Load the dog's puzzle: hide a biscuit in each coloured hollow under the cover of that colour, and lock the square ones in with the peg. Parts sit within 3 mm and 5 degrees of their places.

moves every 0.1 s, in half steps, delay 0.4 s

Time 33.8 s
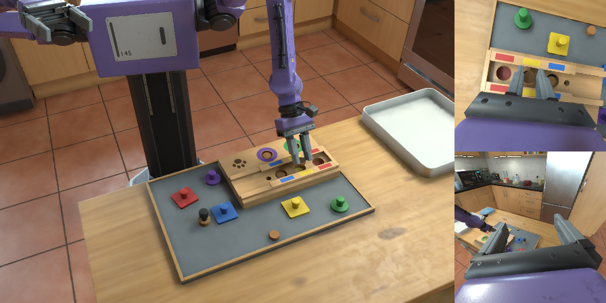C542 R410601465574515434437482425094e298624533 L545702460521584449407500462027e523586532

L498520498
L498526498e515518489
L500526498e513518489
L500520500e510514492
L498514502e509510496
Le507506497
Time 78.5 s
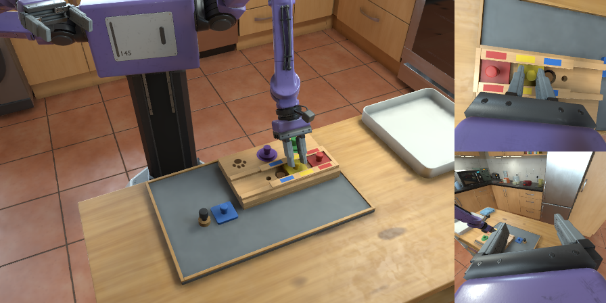C542 R410601465574515434437482425094e298624533 L542704460516586451405499468026e526587533

hold
hold
hold
Le509504506
Le521508515
Le536514524
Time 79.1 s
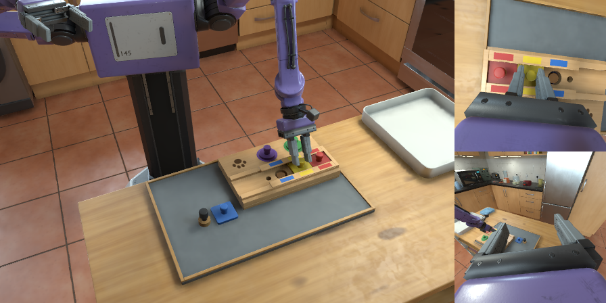C542 R409601465574515434437482425094e298624533 L545704461516586452405500468026e527587534

Le550520534
Le562530543
Le573540551
L500498500500500500516e572546553
L500484500e549528546
L495468497
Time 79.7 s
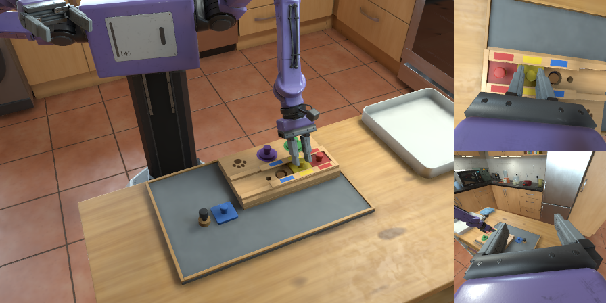C542 R409601465574515434437482425094e298624533 L545704461517586452405500468026e531589537

L471452483500502500500
L442446465500504500500
L412452445502506500500
L394466435502510500500
L381478426502512500500
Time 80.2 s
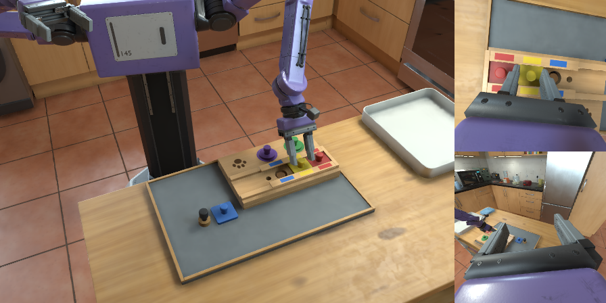C542 R410600465574515434437481425094e298624533 L545702461517586452405500468042e542595546

L378488423500514502500e449500427
L374494423500516502500e444506422
L376500423500516502500
L374506423500516500500
L375512425500516500500
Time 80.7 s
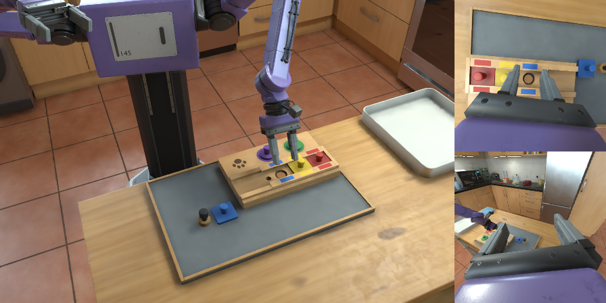C542 R409601465574515434437482425094e298624533 L530694451515586452404501472042e535591539

L383522429500512502500
L394530435500510502500
L419534449
L446536465
L473530482
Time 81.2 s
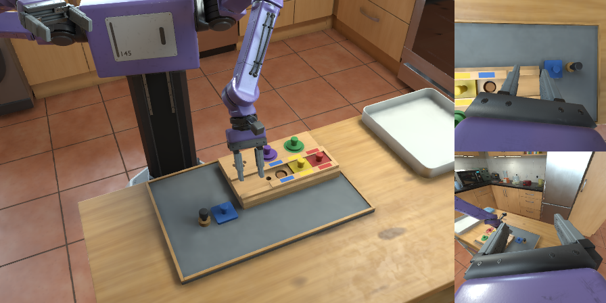C542 R409601465574515434437481425094e298624533 L506694436510587451402501482042e524593524

L490524492e481510483
L497514497
hold
hold
hold
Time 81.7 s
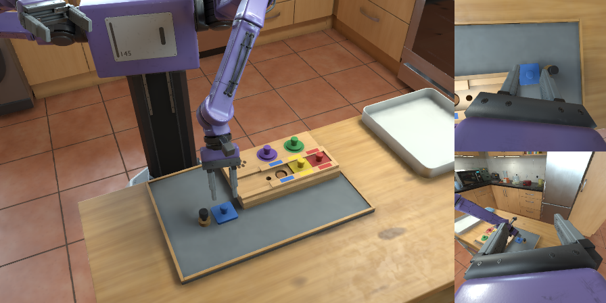C542 R409601465574515434437482425094e298624533 L490700427507587451401500486042e515600513

L502500500
hold
hold
L500516500
L500532500
L502546500
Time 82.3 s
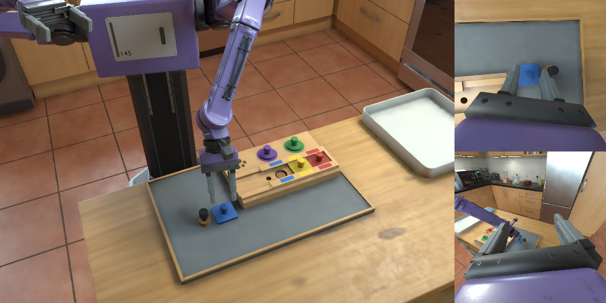C542 R409601465574515434437482425094e298624533 L490702427507587450401500486042e513600512

L500548500
L500538500
L500528502
hold
hold
hold
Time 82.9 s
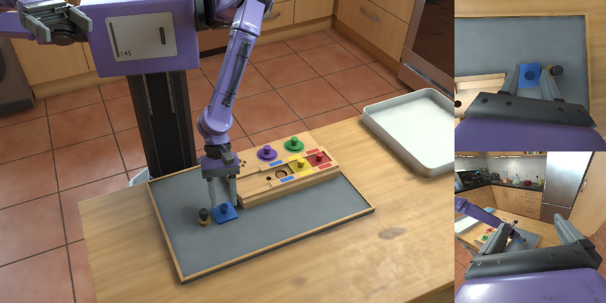C542 R409601465574515434437482425094e298624533 L490708426507587450401500486042e513603510

L500500500500500500474
L500500500
hold
hold
hold
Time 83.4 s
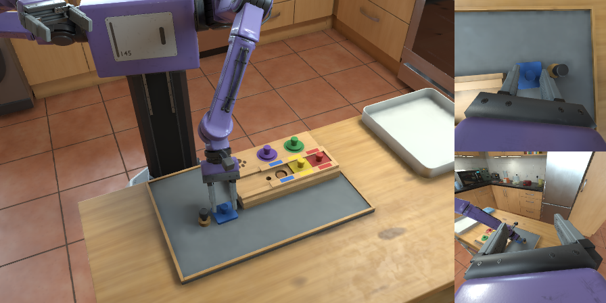C542 R409601465574515434437482425094e298624533 L490711427507587450401500486042e512605508

L500500500500500500494
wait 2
L500484500
L501468504
L501440523
L500428547
L498442565
L496470571e505450542
L498500555e497472522
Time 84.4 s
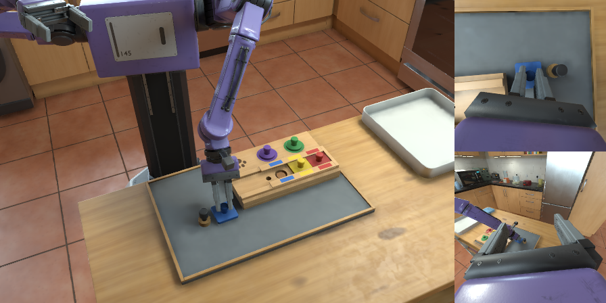C542 R409601465574515434437482425094e298624533 L490710427507587450401500486020e512604509

L499516533e492490506
L499520512e495502497
L499516504e495506493
L500510502
L500504500500502500500
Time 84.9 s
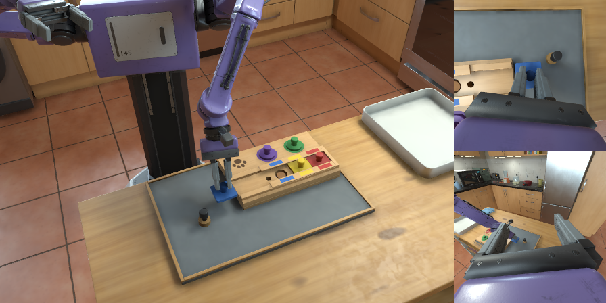C542 R409600465574515434437481425094e298624533 L490701437507586450401500486020e514594517

hold
L500500500
hold
hold
hold
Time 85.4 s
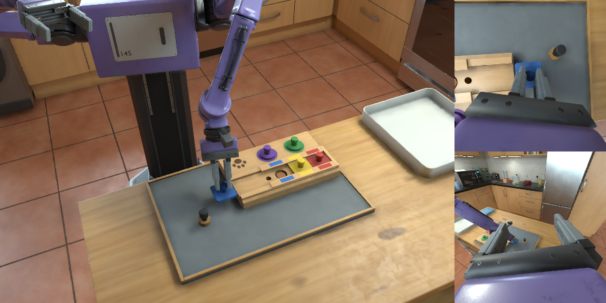C542 R409600465574515434437481425094e298624533 L489703439507587450401500486020e514595516

L505500503
L513500505
L526502510
L538502515
L549502519
L556502523
L554502522
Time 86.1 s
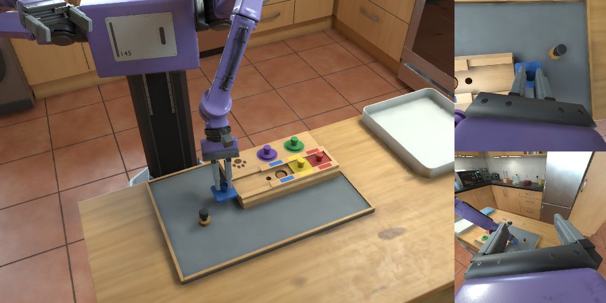C542 R409601465574515434437482425094e298624533 L490704439506587450401500487020e514595517

L551502522500500500510
L545502518500500500506
L541500517e516494518
L542500515
L543500518
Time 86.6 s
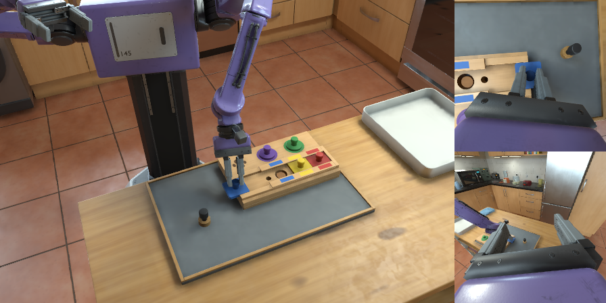C542 R409601465574515434437482425094e298624533 L499704442506587450401500487020e520594520

L547500519
L552500522
L570500528
L585500533
L588500536
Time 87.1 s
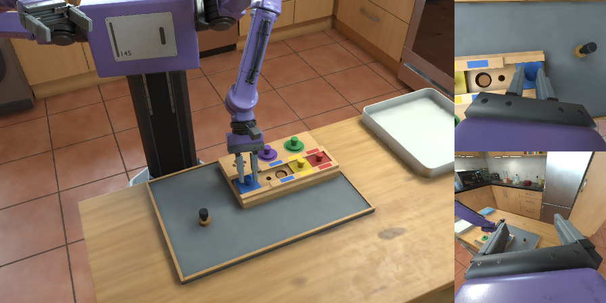C542 R409601465574515434437482425094e298624533 L507704446506587450401500487026e524593524

L582500535e524494538
L564500527
L547500519
L530500511
L521500509
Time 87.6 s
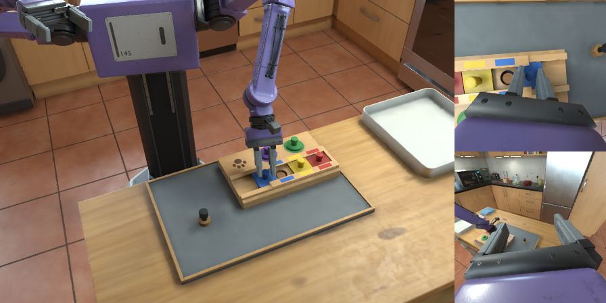C542 R409601465574515434437482425094e298624533 L521704451506586450401500487026e531593532

hold
hold
L502500500
hold
hold
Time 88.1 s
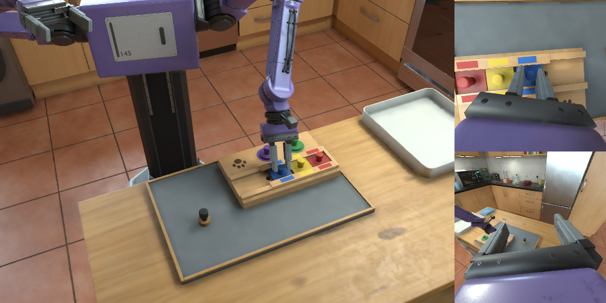C542 R409601465574515434437482425094e298624533 L530704455506587450401500487026e533592536

L500484500500498500518
L497466497
L475446484500500500500
L448438466500502500500
L418442447500504500500
L398456432500504500500e454490459
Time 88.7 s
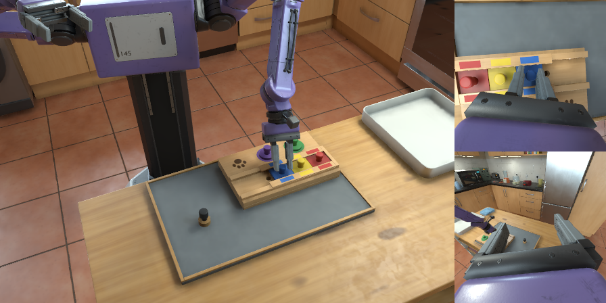C542 R409601465574515434437482425094e298624533 L531704455506587450401500487028e533592536

L386472423500506500500
L379484419498506500500
L377492419498508500500
L377498419
L377504419498508502500
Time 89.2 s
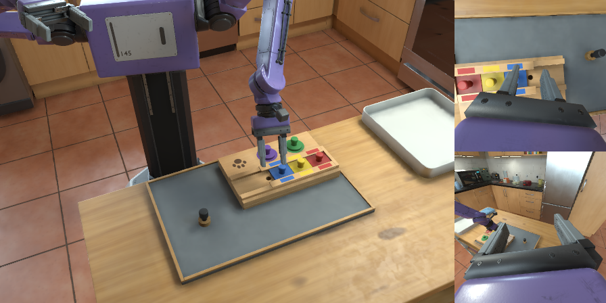C542 R410600465574515434437481425094e298624533 L521693449506586450401500488044e528588536

L379508419
L382516422498506502500e429540431
L393522429
L416530446
L443532463
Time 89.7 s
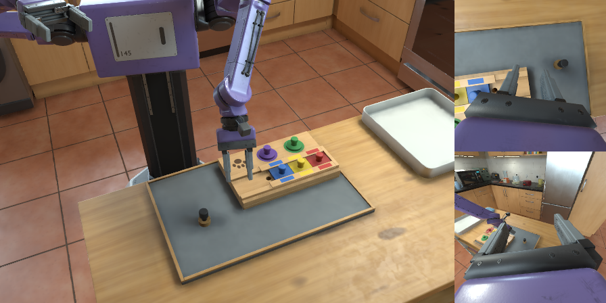C542 R409601465574515434437482425094e298624533 L498692433505586450400500492044e516590522

L470530479
L490522492
L498514498
hold
L500502500
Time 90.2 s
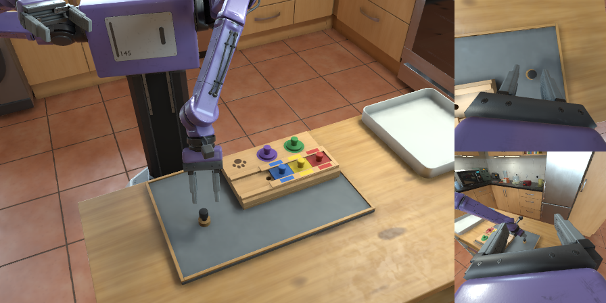C542 R409601465574515434437482425094e298624533 L478696420503586449400500494044e504598510

hold
hold
hold
hold
L500516500
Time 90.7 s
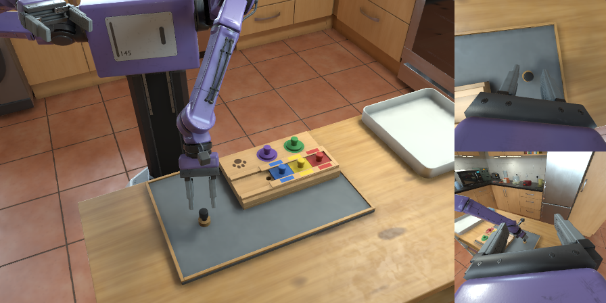C542 R409601465574515434437482425094e298624533 L477699419503586449400500494044e502600508

L500532500
L500546500
L500548498
L500538498
L500526500
hold
L500506502
hold
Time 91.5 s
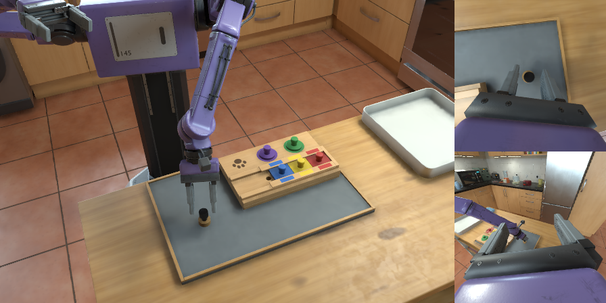C542 R409601465574515434437482425094e298624533 L477705419503586449400500494044e501603506

L500502500500502500472
hold
hold
hold
hold
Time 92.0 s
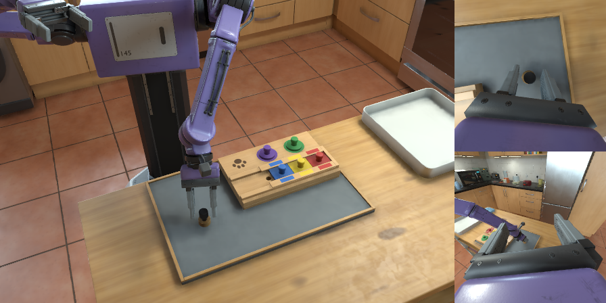C542 R409601465574515434437482425094e298624533 L477708419503586448400500494044e500605505

L500500500500498500492
hold
hold
L500500500500500500500
hold
hold
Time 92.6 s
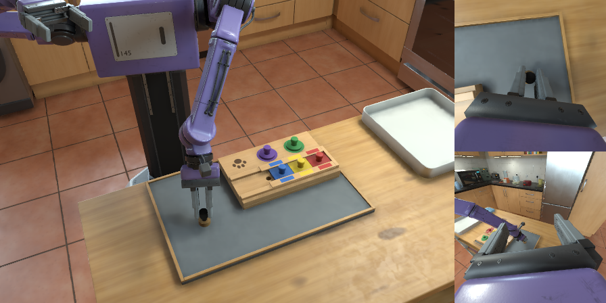C542 R409601465574515434437482425094e298624533 L477708419502586448400500495022e500605505

L500492500
L502482502
L505460503
L514444509
L543434528500494500500e528446541
L575436552500488500500
L603450572500480500500
L618464584500476500500
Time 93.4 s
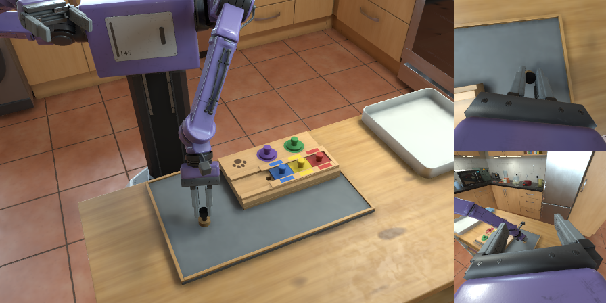C542 R409601465574515434437482425094e298624533 L477706419503586449400500494022e501604506

L625482590502474500500
L627492590502474498500e529452564
L627504590502476498500e520460556
L623510589500476498500
L609518580500482500500
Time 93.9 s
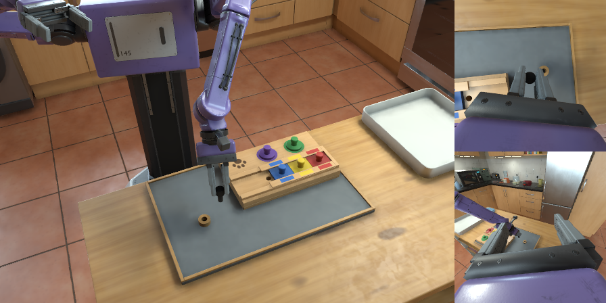C542 R409601465574515434437482425094e298624533 L490695428507585448401500487022e507592516

L588524565
L558526542
L532528523
L514522509
L503516503
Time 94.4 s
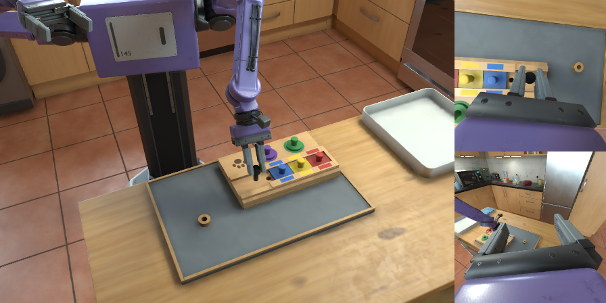C542 R409601465574515434437482425094e298624533 L512694443514585450404500473022e511584527

hold
L500504500
hold
hold
hold
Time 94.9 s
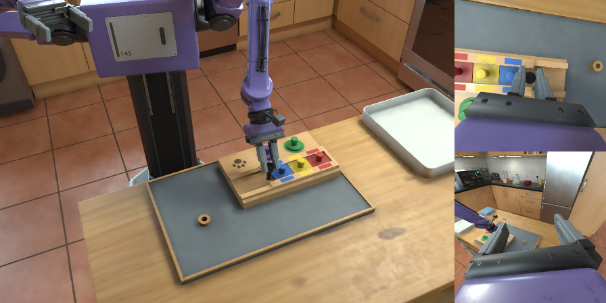C542 R409601465574515434437482425094e298624533 L522700450516586451405500469022e515585527

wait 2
L500502502
hold
L500506502
L500508500
L500510500
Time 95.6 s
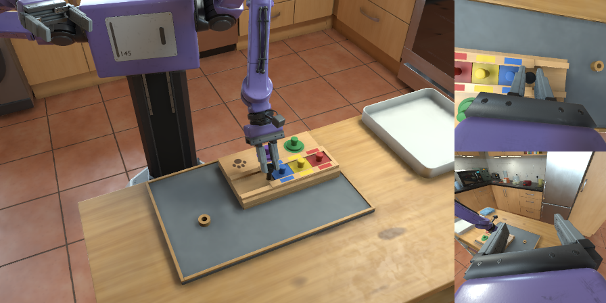C542 R409601465574515434437482425094e298624533 L522700450516586451405500469022e516585527

L500510500
L500508500
L500506500
hold
hold
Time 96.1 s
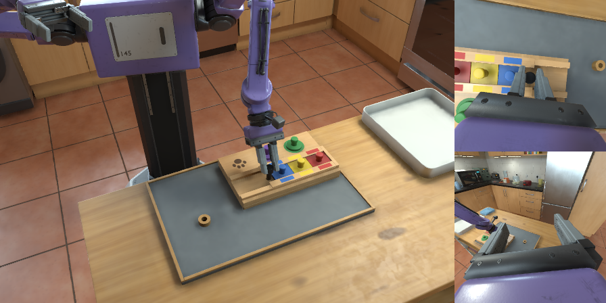C542 R409601465574515434437482425094e298624533 L521701450516586451405500469022e517586527

hold
L502512500
L502516500
L502520500
L502520500
L502524500
L502526498
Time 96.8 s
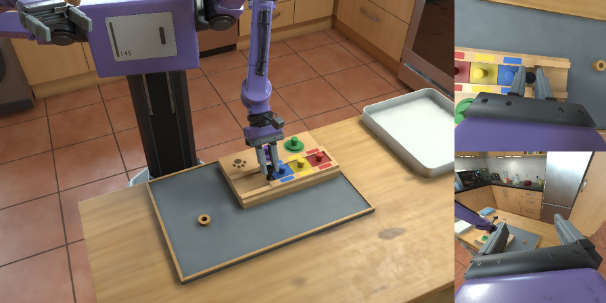C542 R409601465574515434437482425094e298624533 L521702450516585450405500469022e518587527

L502526498
L502524498
L502520498
L502518498
hold
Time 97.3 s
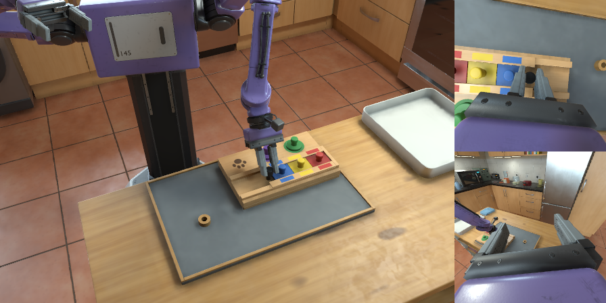C542 R409600465574515434437481425094e298624533 L521704451516585450405500469022e521589526

hold
hold
L502512500
L502506500
L502502500
